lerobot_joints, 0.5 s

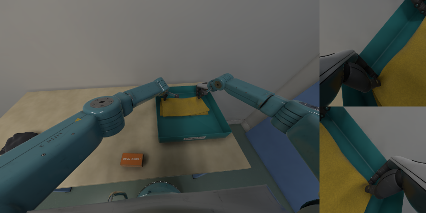R joints 68 43 -71 66 63 -43 13, 642 -314 826, 0 0 -100, 98 22 0, 0, tips 15 38 124, 16 54 126, 7 45 64. L joints 78 -16 -92 28 48 -43 48, 644 -85 827, 4 -2 -100, -97 24 -4, 0, tips 15 -37 124, 17 -53 126, 7 -44 64. Torso joints 297. Base. Head -5 51. Camera 148 -6 1347, 63 -5 -77, -8 -100 0
{"right_j1.pos": 67.8, "right_j2.pos": 42.7, "right_j3.pos": -71.4, "right_j4.pos": 65.9, "right_j5.pos": 63.2, "right_j6.pos": -42.8, "right_j7.pos": 12.9, "right_grip.pos": 0, "right_thumb_x.pos": 14.9, "right_thumb_y.pos": 38.2, "right_thumb_z.pos": 123.6, "right_index_x.pos": 16.3, "right_index_y.pos": 54.0, "right_index_z.pos": 126.1, "right_middle_x.pos": 6.6, "right_middle_y.pos": 45.1, "right_middle_z.pos": 63.6, "left_j1.pos": 77.5, "left_j2.pos": -15.9, "left_j3.pos": -92.1, "left_j4.pos": 28.0, "left_j5.pos": 48.5, "left_j6.pos": -43.4, "left_j7.pos": 48.1, "left_grip.pos": 0, "left_thumb_x.pos": 14.6, "left_thumb_y.pos": -36.8, "left_thumb_z.pos": 124.4, "left_index_x.pos": 16.6, "left_index_y.pos": -52.6, "left_index_z.pos": 125.9, "left_middle_x.pos": 6.5, "left_middle_y.pos": -44.3, "left_middle_z.pos": 63.9, "t1.pos": 296.6, "forward.pos": 0.0, "left.pos": 0.0, "turn_left.pos": 0.0, "pan.pos": -4.9, "tilt.pos": 50.6}

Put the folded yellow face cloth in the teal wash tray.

{"right_j1.pos": 68.3, "right_j2.pos": 41.4, "right_j3.pos": -71.2, "right_j4.pos": 63.7, "right_j5.pos": 63.9, "right_j6.pos": -42.8, "right_j7.pos": 11.6, "right_grip.pos": 21, "right_thumb_x.pos": 15.0, "right_thumb_y.pos": 21.7, "right_thumb_z.pos": 124.2, "right_index_x.pos": 14.9, "right_index_y.pos": 70.0, "right_index_z.pos": 125.1, "right_middle_x.pos": 6.6, "right_middle_y.pos": 42.7, "right_middle_z.pos": 73.0, "left_j1.pos": 77.4, "left_j2.pos": -15.3, "left_j3.pos": -93.3, "left_j4.pos": 29.3, "left_j5.pos": 45.2, "left_j6.pos": -41.6, "left_j7.pos": 51.9, "left_grip.pos": 20, "left_thumb_x.pos": 15.3, "left_thumb_y.pos": -23.6, "left_thumb_z.pos": 124.4, "left_index_x.pos": 15.1, "left_index_y.pos": -70.3, "left_index_z.pos": 124.7, "left_middle_x.pos": 6.6, "left_middle_y.pos": -43.5, "left_middle_z.pos": 74.0, "t1.pos": 296.6, "forward.pos": 0.0, "left.pos": 0.1, "turn_left.pos": 0.0, "pan.pos": -4.9, "tilt.pos": 50.6}
